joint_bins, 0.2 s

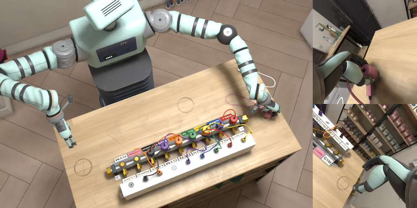R joints 104 101 -72 123 -115 87 -157, 442 -309 276, 0 0 -100, 100 0 0, 53, tips 13 6 104, 20 72 105, 6 72 105. L joints 73 74 -80 62 83 -69 92, 593 571 35, 0 0 -100, -56 -83 0, 28, tips 13 -17 104, 20 -58 105, 5 -57 105. Torso joints 256. Base. Camera 974 -88 1572, -38 11 -92, 37 93 -4

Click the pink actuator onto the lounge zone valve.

128 128 128 128 128 128 128 168 128 128 128 128 128 128 128 128 128 128 128 128 128 128 127 128 41 128 128 128 128 128 128 128 128 128 128 128 128 128
